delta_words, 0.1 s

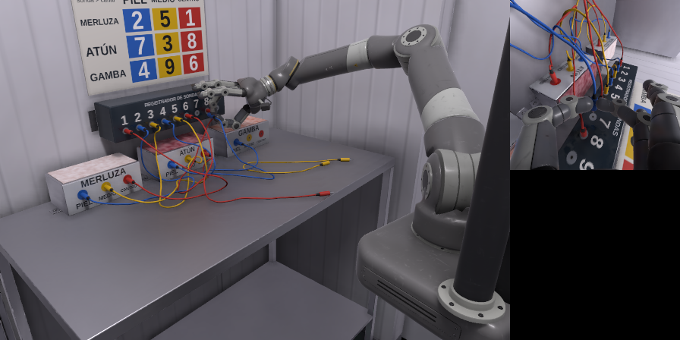R -131 309 1168, -87 38 -31, -29 -91 -30, 4, tips 0 -16 159, 30 92 178, 0 12 161, -30 93 177. Base. Camera 475, -1 39 92, 100 2 0

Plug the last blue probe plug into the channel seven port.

R left 3 down 1 away 1 tipaway 0 close 4t500509494i500502499m500488493r500500500 B500500500
